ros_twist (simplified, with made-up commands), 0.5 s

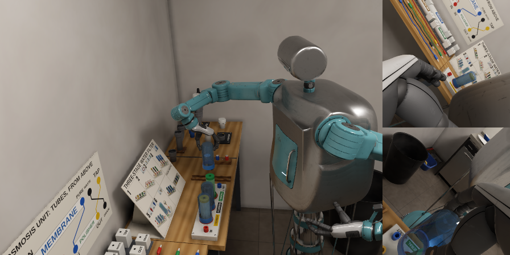R 374 -291 273, 0 0 -100, -98 20 0, 51, tips 15 15 124, 24 81 126, 6 80 125. L 63 202 218, 24 -97 3, -91 -22 34, 96, tips 15 12 123, 21 -106 124, 4 -106 125. Base. Camera 588 1044 1017, -10 -90 -42, -98 15 -9

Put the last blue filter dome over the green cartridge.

right_twist: {linear: {x: 0.007, y: 0.079, z: -0.014}, angular: {x: 0.01, y: 0.01, z: 0.64}}
right_gripper: {position: 0.036}
right_thumb: {thumb_x: 0.000, thumb_y: 0.000, thumb_z: 0.000}
right_index: {index_x: 0.000, index_y: 0.000, index_z: 0.000}
right_middle: {middle_x: 0.000, middle_y: 0.000, middle_z: 0.000}
left_twist: {linear: {x: 0.000, y: 0.000, z: 0.000}, angular: {x: 0.00, y: 0.00, z: 0.00}}
left_gripper: {position: 0.096}
left_thumb: {thumb_x: 0.000, thumb_y: 0.000, thumb_z: 0.000}
left_index: {index_x: 0.000, index_y: 0.000, index_z: 0.000}
left_middle: {middle_x: 0.000, middle_y: 0.000, middle_z: 0.000}
cmd_vel: {linear: {x: 0.000, y: 0.000}, angular: {z: 0.000}}
